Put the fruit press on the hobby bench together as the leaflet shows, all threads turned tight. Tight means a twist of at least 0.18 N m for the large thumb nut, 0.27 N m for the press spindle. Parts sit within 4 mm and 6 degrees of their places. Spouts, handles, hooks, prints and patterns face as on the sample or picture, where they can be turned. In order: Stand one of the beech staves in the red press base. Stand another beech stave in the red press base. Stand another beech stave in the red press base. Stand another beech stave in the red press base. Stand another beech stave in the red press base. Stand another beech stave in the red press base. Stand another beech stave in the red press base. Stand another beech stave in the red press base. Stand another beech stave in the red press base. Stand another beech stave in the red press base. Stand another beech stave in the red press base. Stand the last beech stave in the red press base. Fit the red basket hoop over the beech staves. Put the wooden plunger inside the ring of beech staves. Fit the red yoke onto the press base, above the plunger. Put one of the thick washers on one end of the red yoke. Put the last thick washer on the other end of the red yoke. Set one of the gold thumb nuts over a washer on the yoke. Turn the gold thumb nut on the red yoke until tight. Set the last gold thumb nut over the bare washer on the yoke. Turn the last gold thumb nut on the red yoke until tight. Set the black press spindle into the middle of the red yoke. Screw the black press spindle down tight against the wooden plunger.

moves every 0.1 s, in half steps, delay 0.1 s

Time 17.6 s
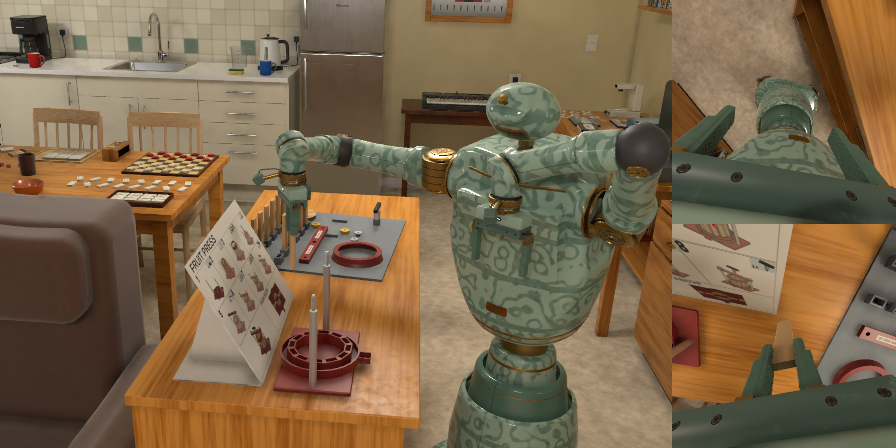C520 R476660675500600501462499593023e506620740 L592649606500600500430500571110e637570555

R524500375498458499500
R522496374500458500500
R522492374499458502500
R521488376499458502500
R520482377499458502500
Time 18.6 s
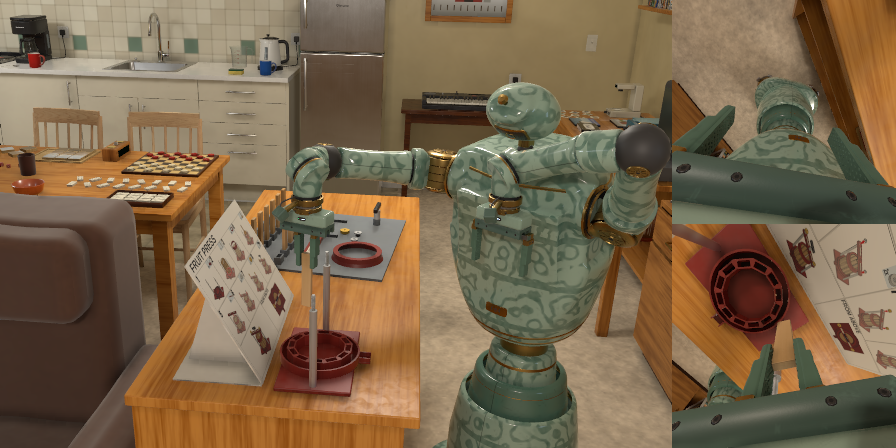C520 R487654610501600501408501540023e495613683 L592649606500600500430500571110e636570555

R523504377499460502500
R523516384499466502500
R519528403498476503500
R513540429496486502500
R505542457497494500500
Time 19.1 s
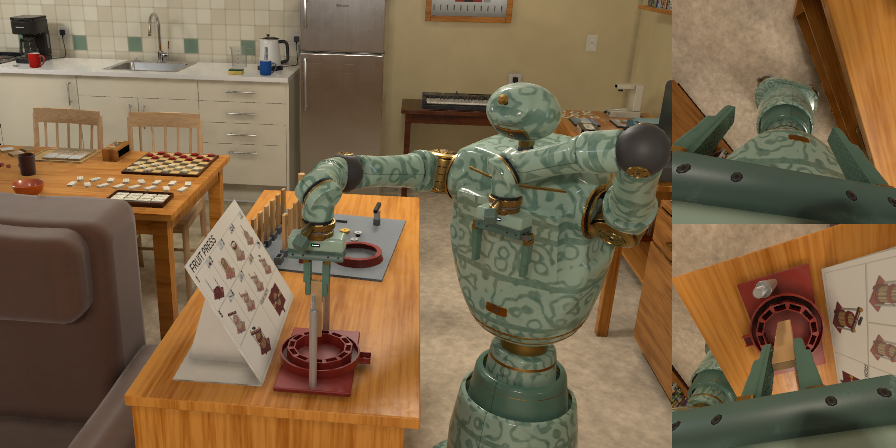C520 R493657583500600501401500513023e507611652 L592649606500600500430500571110e636570555

R498536482
R498524496
R499510502
hold
hold
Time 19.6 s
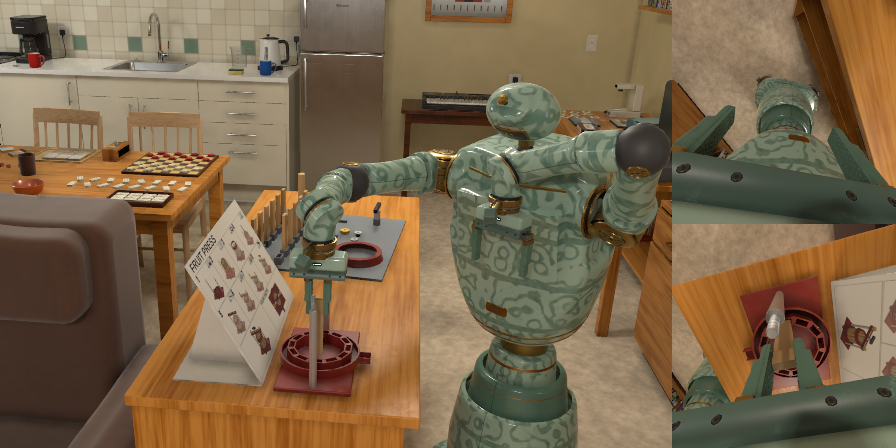C520 R494665577500600500401500510023e511615647 L592649606500600500430500571110e637570555

hold
R499502502
R500506503
R499508504
R499508504500498500500
R501510506
